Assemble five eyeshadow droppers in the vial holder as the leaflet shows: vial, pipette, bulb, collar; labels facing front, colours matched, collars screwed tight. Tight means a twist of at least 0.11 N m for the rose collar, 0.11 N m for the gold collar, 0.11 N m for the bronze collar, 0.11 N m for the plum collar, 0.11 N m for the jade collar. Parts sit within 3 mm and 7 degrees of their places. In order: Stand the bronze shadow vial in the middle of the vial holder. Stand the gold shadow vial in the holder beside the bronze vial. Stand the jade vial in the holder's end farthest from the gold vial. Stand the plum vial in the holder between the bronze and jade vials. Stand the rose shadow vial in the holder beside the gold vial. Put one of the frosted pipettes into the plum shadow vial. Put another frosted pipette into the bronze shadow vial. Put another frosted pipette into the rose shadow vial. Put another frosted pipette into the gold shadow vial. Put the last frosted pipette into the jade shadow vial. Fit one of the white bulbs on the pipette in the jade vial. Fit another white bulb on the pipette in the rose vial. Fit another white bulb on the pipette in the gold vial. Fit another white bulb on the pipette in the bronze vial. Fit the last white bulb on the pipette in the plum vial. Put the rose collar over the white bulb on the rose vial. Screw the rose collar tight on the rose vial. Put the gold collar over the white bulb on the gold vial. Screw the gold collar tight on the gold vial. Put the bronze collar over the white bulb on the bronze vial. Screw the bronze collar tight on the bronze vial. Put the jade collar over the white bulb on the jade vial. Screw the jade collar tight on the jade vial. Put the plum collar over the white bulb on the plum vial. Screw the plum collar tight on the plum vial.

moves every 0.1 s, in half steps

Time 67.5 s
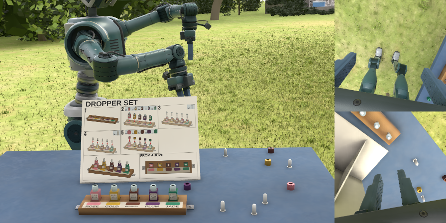C515 R515610654519597485558501581026e446558615 L524571750500600500492500400110e497520820

R493620519500470497500
R496604511500476497500
R498580504499484498500
R498554501499490498500
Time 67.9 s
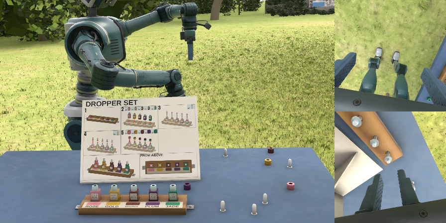C515 R514630657523597489544500590026e445565616 L524571750500600500492500400110e497520820

R500526500
R500506500
hold
hold
R502508499
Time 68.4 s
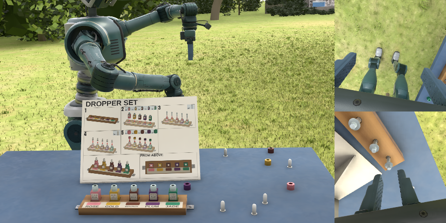C515 R514635657524597489541500591026e444566616 L524571750500600500492500400110e497520820

R502516499
R502522499
R502520499
R500516500
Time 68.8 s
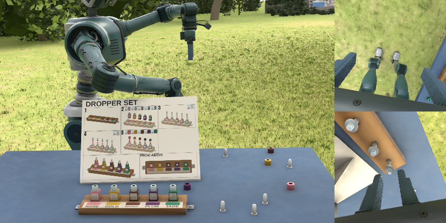C515 R514639657524597489541500591026e445567617 L524571750500600500492500400110e497520820

R500512500
hold
hold
hold
